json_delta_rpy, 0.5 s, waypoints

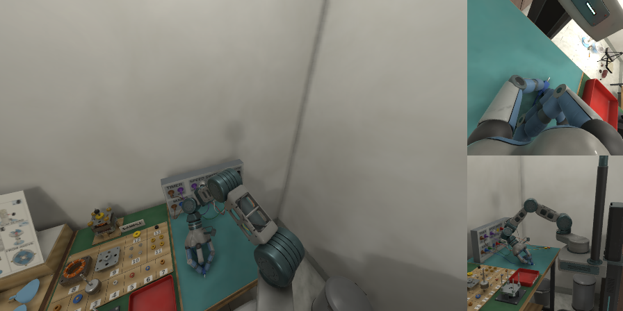R 375 112 18, -70 6 -71, 9 100 0, 7, tips 0 -16 158, -23 0 94, 0 10 158, 17 0 122. Base. Camera 22 126 763, 79 -35 -51, -41 -91 0

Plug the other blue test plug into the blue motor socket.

{"arm": {"position": {"x": 10.2, "y": -5.1, "z": 43.2}, "rotation": {"roll": -0.1, "pitch": -2.4, "yaw": -9.5}, "grip": 0.00, "thumb": {"thumb_x": 0.0, "thumb_y": 7.5, "thumb_z": -3.4}, "index": {"index_x": -0.9, "index_y": 0.0, "index_z": 4.7}, "middle": {"middle_x": 0.0, "middle_y": -11.7, "middle_z": -6.7}, "ring": {"ring_x": 7.0, "ring_y": 0.0, "ring_z": -13.8}}}
